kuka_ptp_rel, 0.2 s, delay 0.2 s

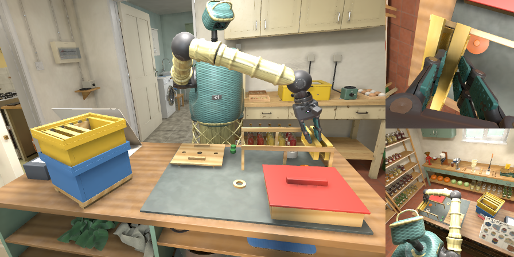R joints 113 -6 66 82 -60 -51 -96, 686 372 144, 4 31 -95, -11 -94 -31, 23. Torso joints 608. Base. Camera 1518 -21 497, -94 -10 -34, -8 99 -7

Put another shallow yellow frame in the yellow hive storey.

PTP_REL {A1 0.58, A2 -2.78, A3 -0.68, A4 -3.52, A5 1.76, A6 -5.69, A7 -1.04}
